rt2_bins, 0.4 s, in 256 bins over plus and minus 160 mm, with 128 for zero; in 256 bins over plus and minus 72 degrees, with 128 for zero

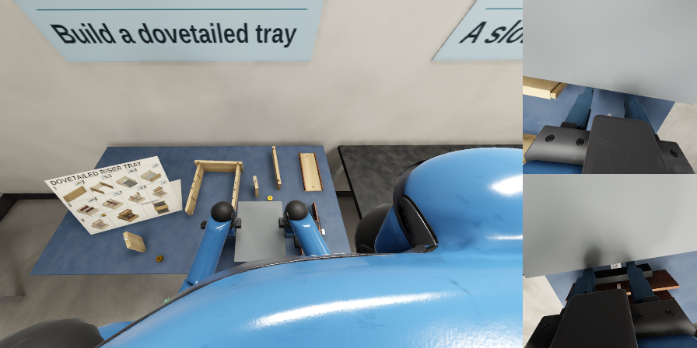R 258 -194 73, 0 1 -100, 95 -30 -1, 50. L 330 35 73, 0 -1 -100, -95 30 0, 50. Base. Camera 96 -21 855, 51 -17 -84, -31 -95 0

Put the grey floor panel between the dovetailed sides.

0 128 171 144 127 128 127 119 129 171 144 128 128 127 119 128 128 128
